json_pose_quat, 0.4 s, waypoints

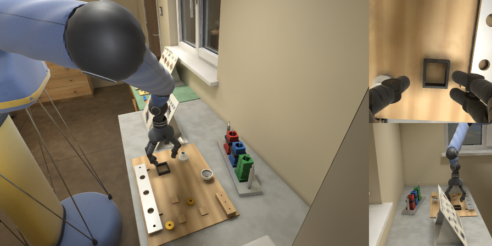R 594 -305 828, -1 -1 -100, -100 1 1, 65, tips 0 -45 177, 15 43 178, -15 43 178. Base. Camera 462 -1011 1471, 27 79 -54, 94 -34 -4
{"arm": {"position": [0.594, -0.305, 0.828], "rotation": [0.004, 0.702, -0.712, 0.000], "gripper": 0.065, "thumb": [0.000, -0.045, 0.177], "index": [0.015, 0.043, 0.178], "middle": [-0.015, 0.043, 0.178]}, "base": [0.000, 0.000, 0.000]}

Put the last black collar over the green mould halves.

{"arm": {"position": [0.583, -0.302, 0.811], "rotation": [0.004, 0.705, -0.709, -0.002], "gripper": 0.066, "thumb": [0.000, -0.044, 0.177]}}
